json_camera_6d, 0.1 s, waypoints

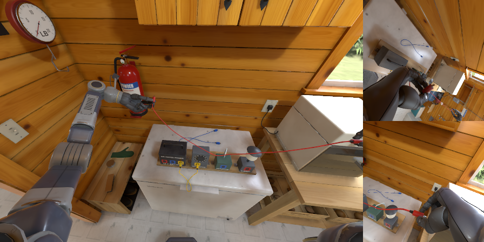R 605 65 420, -38 54 75, 4 -80 60, 2, tips 15 36 124, 16 59 126, 7 45 63, -10 43 56, -22 42 51. L -148 -100 614, 97 2 -25, -22 -39 -90, 7, tips 14 -43 123, 23 -67 125, 6 -64 125, -10 -43 56, -22 -42 51. Base. Head 0 42. Camera 828, 0 -74 -67
{"right": {"position": [0.605, 0.065, 0.420], "rotation": [-0.922, -0.263, -0.284, 0.045, -0.801, 0.597], "gripper": 0.002, "thumb": [0.015, 0.036, 0.124], "index": [0.016, 0.059, 0.126], "middle": [0.007, 0.045, 0.063], "ring": [-0.010, 0.043, 0.056], "little": [-0.022, 0.042, 0.051]}, "left": {"position": [-0.148, -0.100, 0.614], "rotation": [0.117, -0.921, 0.372, -0.218, -0.389, -0.895], "gripper": 0.007, "thumb": [0.014, -0.043, 0.123], "index": [0.023, -0.067, 0.125], "middle": [0.006, -0.064, 0.125], "ring": [-0.010, -0.043, 0.056], "little": [-0.022, -0.042, 0.051]}, "base": [0.000, 0.000, 0.000], "head": [-0.002, 0.733]}

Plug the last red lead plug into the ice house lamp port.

{"right": {"position": [0.607, 0.065, 0.421], "rotation": [-0.923, -0.267, -0.277, 0.049, -0.795, 0.605], "gripper": 0.000, "thumb": [0.016, 0.044, 0.122], "index": [0.017, 0.050, 0.123], "middle": [0.007, 0.045, 0.063], "ring": [-0.010, 0.043, 0.056], "little": [-0.022, 0.042, 0.051]}, "left": {"position": [-0.146, -0.100, 0.614], "rotation": [0.118, -0.921, 0.372, -0.218, -0.389, -0.895], "gripper": 0.000, "thumb": [0.017, -0.059, 0.117], "index": [0.022, -0.057, 0.122], "middle": [0.005, -0.056, 0.122], "ring": [-0.010, -0.044, 0.055], "little": [-0.021, -0.042, 0.051]}, "base": [0.000, 0.000, 0.000], "head": [0.000, 0.732]}
